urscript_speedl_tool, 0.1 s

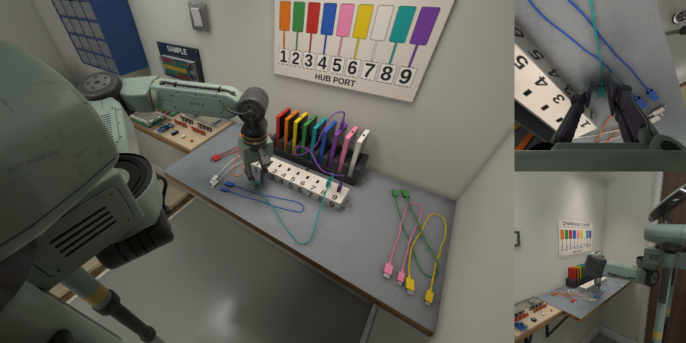R -20 502 528, 0 100 0, -94 0 -34, 26. Base. Camera 534, -3 66 75, 100 4 0

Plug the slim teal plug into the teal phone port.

speedl(in_tool([-0.008, 0.004, 0.032, 0.00, 0.00, 0.00]), a=5)
rq_move(214)
set_base([0.000, 0.000, 0.00])
